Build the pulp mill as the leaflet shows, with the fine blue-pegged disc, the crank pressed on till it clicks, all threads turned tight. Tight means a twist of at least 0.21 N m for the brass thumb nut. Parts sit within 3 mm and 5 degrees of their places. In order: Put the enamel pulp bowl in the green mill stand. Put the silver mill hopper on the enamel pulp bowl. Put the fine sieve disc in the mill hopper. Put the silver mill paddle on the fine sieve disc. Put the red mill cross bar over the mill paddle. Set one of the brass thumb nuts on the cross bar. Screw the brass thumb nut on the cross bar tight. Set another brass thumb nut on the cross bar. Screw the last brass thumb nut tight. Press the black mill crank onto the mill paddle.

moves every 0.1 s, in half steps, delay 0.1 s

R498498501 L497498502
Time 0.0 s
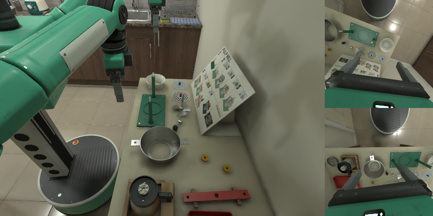C543 R469583359500600500487500599110e438542272 L493563450500600499487501599110e429522517

B504499500
B515498500
B527496499
B533495499
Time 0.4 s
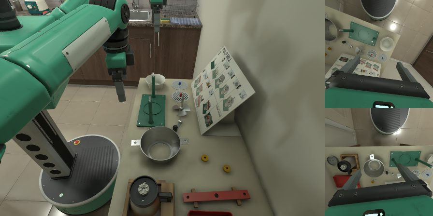C543 R472582359501600500487500599110e440542272 L496562450501600499487501599110e432522517

B531496499
B521498500
R484492501
hold
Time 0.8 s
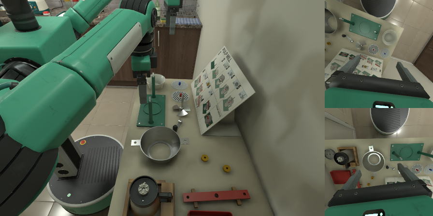C543 R486583359500600500487500599110e452542272 L510564449499600499488501599110e445522517

hold
L503502501
hold
hold
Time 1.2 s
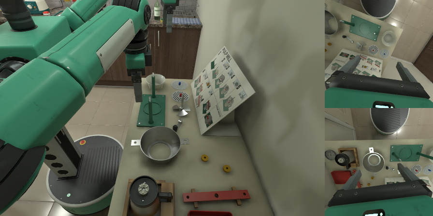C543 R483582359500600500487500599110e452542272 L508563449500600499488501599110e444522517

hold
hold
hold
hold
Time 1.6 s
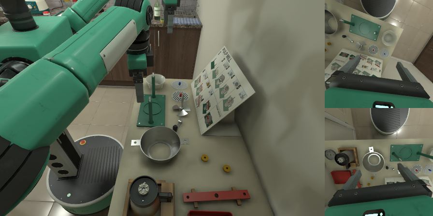C543 R484582359500600500487500599110e452542272 L508563449500600499488501599110e445522517

L500514504500496500460
L499530506503492501460
L499554510506484501460
L500578514508474502460
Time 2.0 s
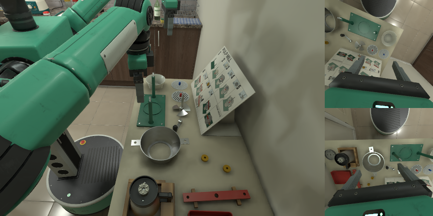C543 R484583359500600500487500599110e452542272 L508567450500600501483499599074e445523517

L500596519511464502474e516520499
L500602519514456503500e519518493
L500604519515450505500e526524486
L497606518514448507500e531530482
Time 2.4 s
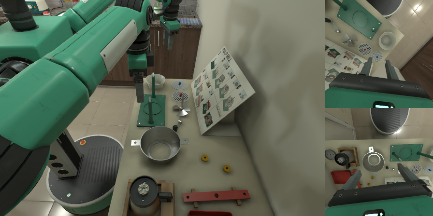C543 R484582359500600500487500599110e452542272 L509589453495599509456490589040e448527517

L497602518514448510500e534534478
L497602518512446511500e536540479
L498604515510448512500e538546481
L497604514509454511500e536550482
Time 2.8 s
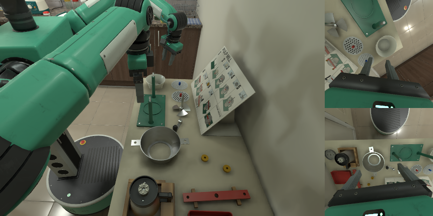C543 R484582359500600500487500599110e452542272 L509612457482597515426477563040e454534514

L497598514508460509500e532554487
L499586513505468508500e527552490
L499562510503480505500
L497538507501490502500
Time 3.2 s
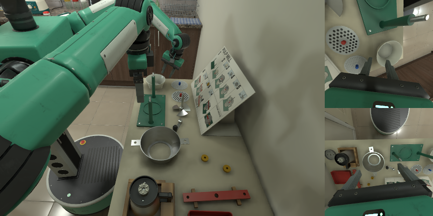C543 R484583359500600500487500599110e452542272 L509632460470595513414467539040e461544511

L497516502
hold
L498498501
hold
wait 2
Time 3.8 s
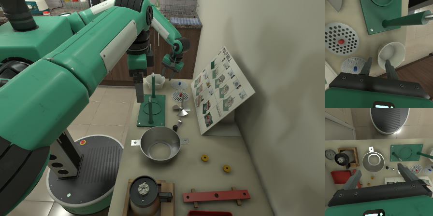C543 R484583359500600500487500599110e452542272 L509636460470594513413467537040e462548511

hold
L497496502
hold
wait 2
L493516504
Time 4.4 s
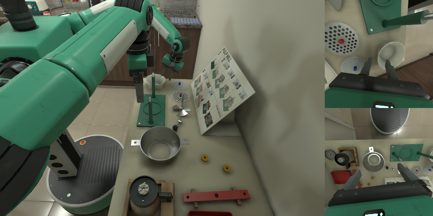C543 R484583359500600500487500599110e452542272 L509636460470594513413467537040e462547511

L490534506
L484546508
L481550507
L483540506e502538515
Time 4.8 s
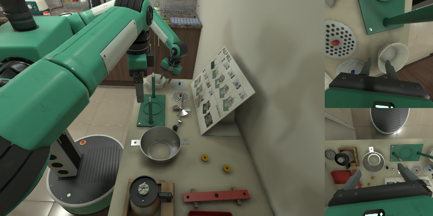C543 R484583359500600500487500599110e452542272 L507643461470594513413467537040e463550512

L489524505497500499500e501534516
L495510503e501520509
Le503510501
hold
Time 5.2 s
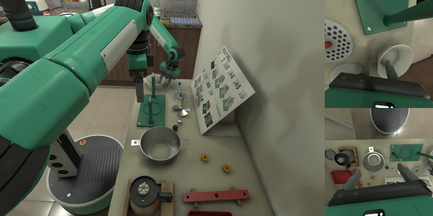C543 R484582359500600500487500599110e452542272 L506648462470595512413468537040e462556515

L497498499500500500460
hold
hold
hold
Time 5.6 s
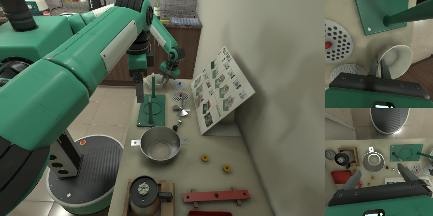C543 R484583359500600500487500599110e452542272 L505648462470595512413468537003e462556515

hold
hold
L498486501
L498470501502498499500
L498442501500492500500
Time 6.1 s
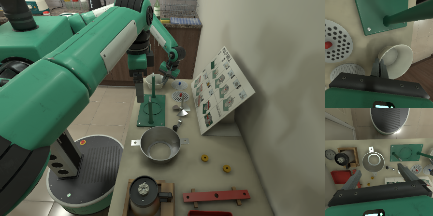C543 R484583359500600500487500599110e452542272 L506648462470595512413468537003e462556515

L496416498500488500500
L495394496500480500500e480450506
L491384494501474502500e476444503
L487380487499472503500e476446503
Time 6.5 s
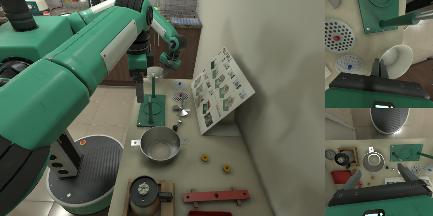C543 R484583359500600500487500599110e452542272 L505631461469595509410468529003e459547518

L480384480500470500500e475448502
L466394469500466500500e472448501
L454406454498464501500e475452497
L447426432499462503500e482456487
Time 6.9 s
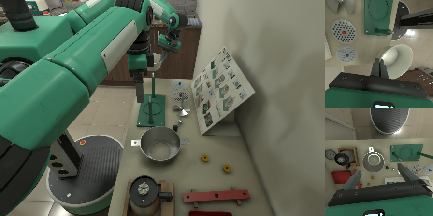C543 R484583359500600500487500599110e452542272 L501607457468595501406468507003e452535519

L451444415501462502500e493460471
L480454401500462500500e509468451
L511466398500462500500e525478434
L529510408498462501500e536500434
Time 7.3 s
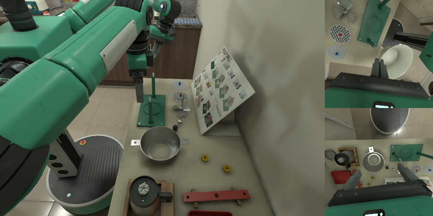C543 R484582359500600500487500599110e452542272 L492593440468595492408467480003e450526513

L534558426497464499500e540522448
L526594455499466498500e537538469
L514610477499466498500e532542487
L505618490499470498500e528546496
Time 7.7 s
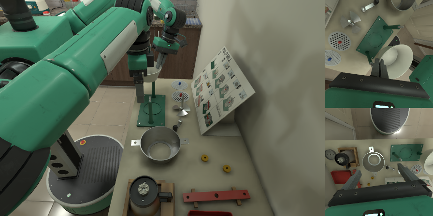C543 R484583358500600500487500599110e452542272 L499603423471594484417467456003e457528502

L501616494499474498500e528548496
L499604498500478500500e524546497
L498586501498484501500e519540497
L499560503499490498500
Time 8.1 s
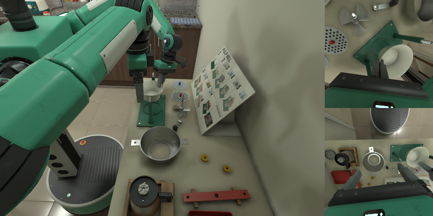C543 R484583359500600500487500599110e452542272 L500627421475594478428467439003e462537501

L498536504499494498500
L497514502
hold
hold
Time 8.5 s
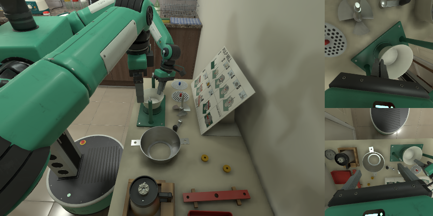C543 R484583359500600500487500599110e452542272 L500636421477594476431467436003e464541501

hold
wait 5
L498504501
L498512501
L499518503
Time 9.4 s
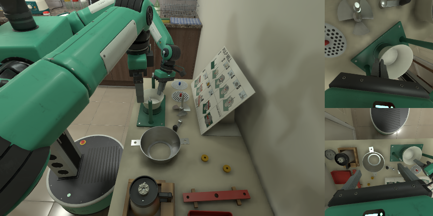C543 R484583359500600500487500599110e452542272 L500637421477594476431467436003e464541501

L499522503
L497522502
L497522502
L497518502
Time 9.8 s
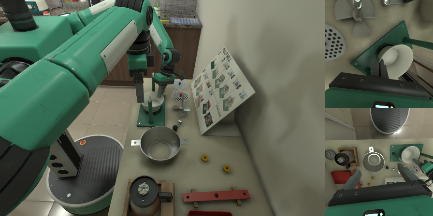C543 R484583359500600500487500599110e452542272 L500642421477594476431467436003e465544500

L498512501
L498506501
L498504501
hold
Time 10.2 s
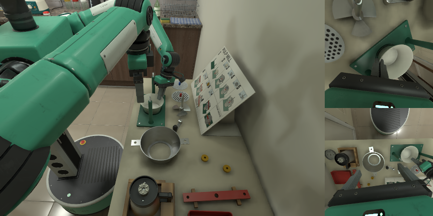C543 R484583359500600500487500599110e452542272 L500645421477594476431467436003e466546500

hold
hold
R498512504497496499460 L497500502500500500517
R496528505494492499460 L498498504
R497554507489482498460 L502486506
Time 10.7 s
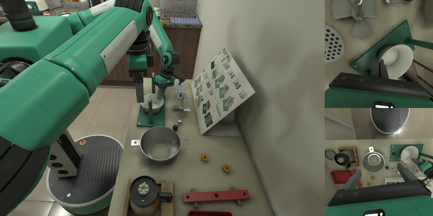C543 R484584359501600499486501599098e453542272 L500645421477594476431466436003e466546500

R495578508485470495464 L505468508
R496594509480460494500e536514527 L514440517
R496598509475454490500e543512537 L523422528502498499523
R498600511474450486500e546518539 L540440560506496494500
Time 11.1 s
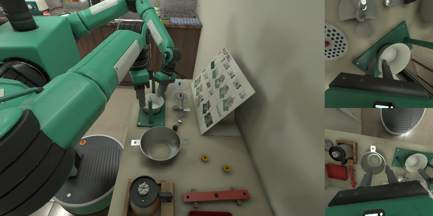C543 R484600360504599489466512593040e459546276 L502639423477594476431467436020e465543502

R499602513476450485500e547526541 L555478590510492489500e485498536
R500596512480456484500e545528540 L562512605515490486500e490522540
R500586512484464486500 L563532609519488485500e497540540
R498560508492476491500 L562538608521488484500e499548539
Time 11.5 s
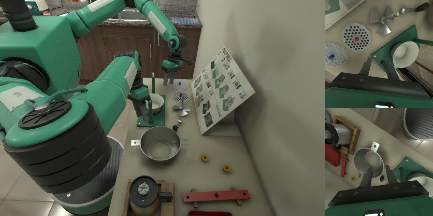C543 R484622362522595476439533572040e468550285 L513633440484597482432476430043e460541509

R497536507497488495500 L561538606518488484500e500548533
R497516502 L555536598517490486500e501540523
L548532586514492489500e503544519
R498498501500500500500 L535524563509496492500e502540515
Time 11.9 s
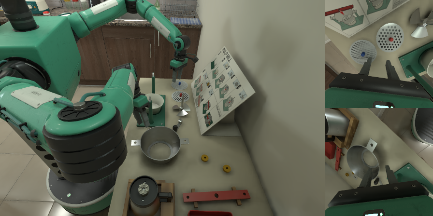C543 R484632363529592474432538563040e472554289 L527641462496600494437493422043e460550517

R498498501 L520516539507498496500
L509504518
hold
L497498499
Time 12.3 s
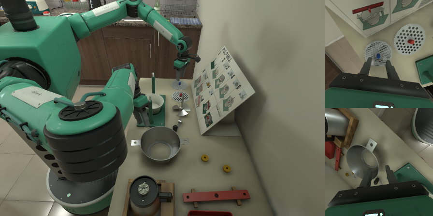C543 R484632364529592474432538563040e472554289 L532645472499600499439499421043e460555520

hold
hold
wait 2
R497496499
hold
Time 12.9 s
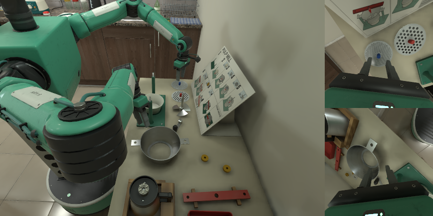C543 R484632363529592474432538563040e472554289 L532645472499600499439499421043e460555520

hold
hold
R501510497
R506522494
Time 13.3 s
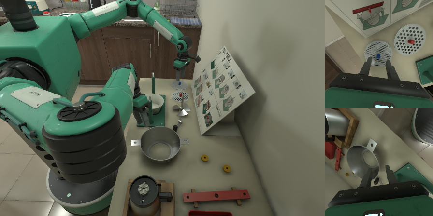C543 R484632363529592474432538563040e472554289 L532645472499600499439499421043e460555520

R510534489
R513542487
R511542488
R510536489
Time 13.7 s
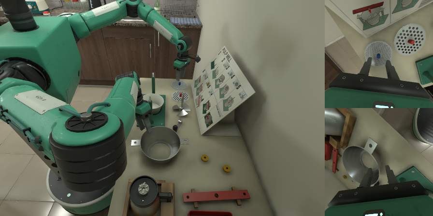C543 R487640361528592474432538563040e473558287 L532645472499600499439499421043e460555520

R505524492
R502516496
hold
hold
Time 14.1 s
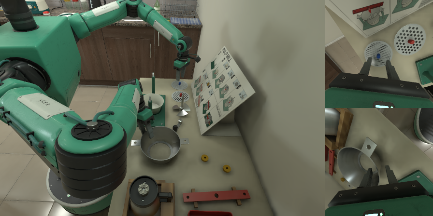C543 R489645360528592474432538563040e473562286 L532645472499600499439499421043e460555520

R498498501500500500460
hold
hold
hold
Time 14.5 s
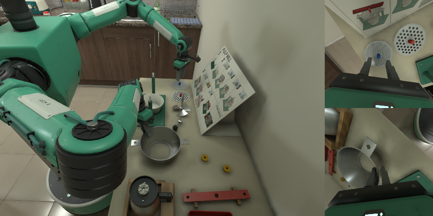C543 R489645360528592474432538563004e473562287 L532645472499600499439499421043e460555520

hold
hold
R497486499
R497470499
R498444501499508498500
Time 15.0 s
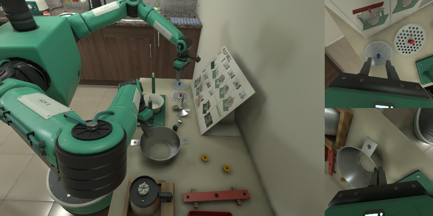C543 R489644360528593475432538563002e473562286 L532645472499600499439499421043e460555520

R497422502499516498500e492456503
R496404505499522498500e491446508
R496394509499528498500e493444514
R494392516500532500500e495444522
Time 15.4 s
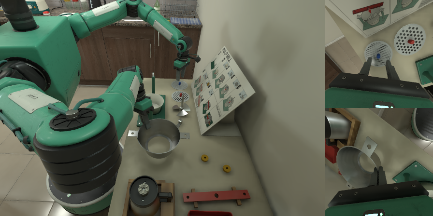C543 R488629360525593472439538570002e470553286 L532645472499600499439499421043e460555520

R492392524498536501500
R492398536497538499500
R489406550499540498500e511440562
R485424566499542498500e507422581
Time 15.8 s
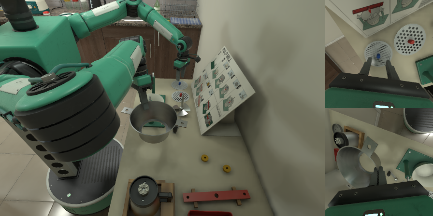C543 R487607365517593466460538583002e470541292 L532645472499600499439499421043e460555520

R485440581499542498500e509426596
R487454591499544498500e517448601
R494464594500544500500e521468600
R505468594500544500500e519478600
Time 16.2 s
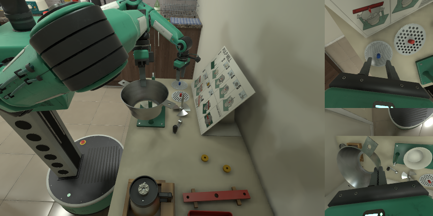C543 R484593382505592462489538592002e472527311 L532645472499600499439499421043e460555520

R516468592500544500500e516486596
R529468590499544498500e514494593
R540470586499542498500e512500590
R549482580500542500500e513510587
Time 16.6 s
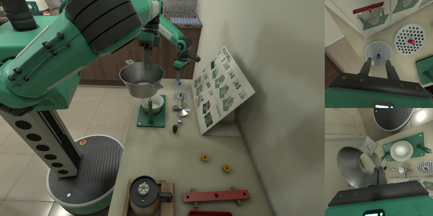C543 R488586402492592463520538590002e475523332 L532645472499600499439499421043e460555520

R556500576502540499500e516522585
R550536563501538497500e520536573 L499498498
R538568549499536498500e525550558
R525592532500534500500e528556539
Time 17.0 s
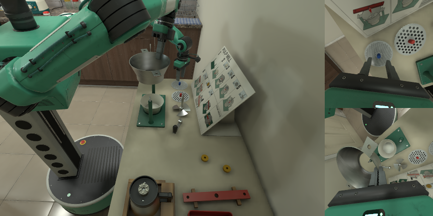C543 R499587419481593467547538580002e478526349 L532645472499600499439499421043e460555520

R514600517500532500500e527556523
R504592507500526500500e524552511
R501578502500518500500e519546507
R499554498500510500500e513534506
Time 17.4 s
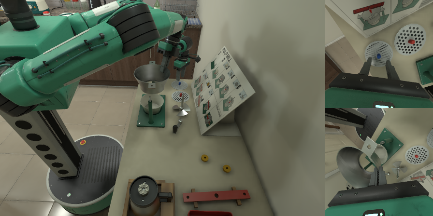C543 R503607425474593473565538566002e484537355 L533645472499600499439499421043e460555520

R496530498500506500500e508522505
R496512498e503510505
Re503508505
hold
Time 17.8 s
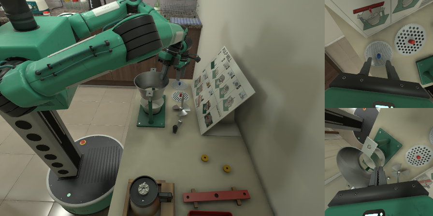C543 R503616425472593475568537563002e485541355 L532645472499600499439499421043e460555520

hold
hold
hold
R498496497498500501500
hold
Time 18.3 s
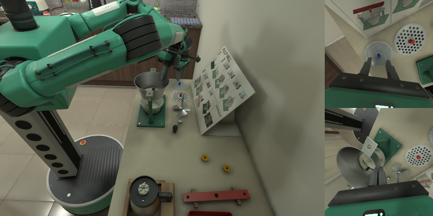C543 R503616425473593475568537563002e485541355 L532645472499600499439499421043e460555520

R498498497
hold
hold
R498496497
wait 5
R497498499
R497502499
